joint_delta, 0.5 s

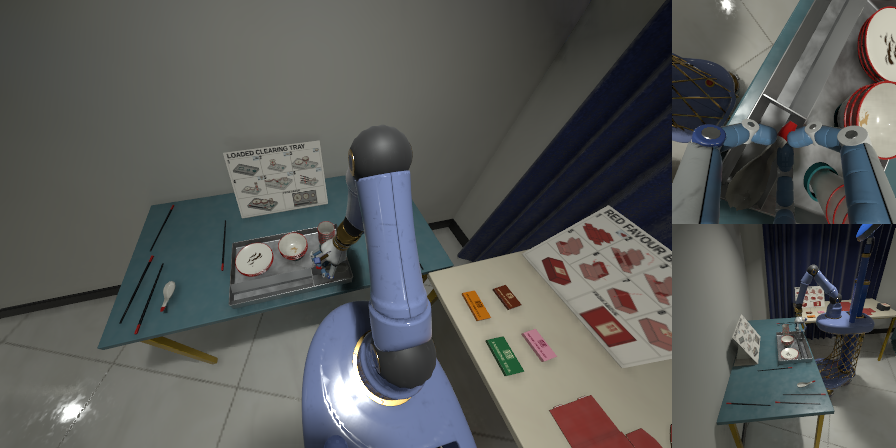R joints -1 36 -4 130 64 33 -65, 401 98 866, 0 46 -89, 100 4 1, 12, tips 0 -17 133, 11 7 132, -10 7 132. Torso joints 583. Base. Camera 14 134 1601, 61 -14 -78, -23 -97 0

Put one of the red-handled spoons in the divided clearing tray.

R543576537478567476411488t500504498i500498499m501498499 B500500500
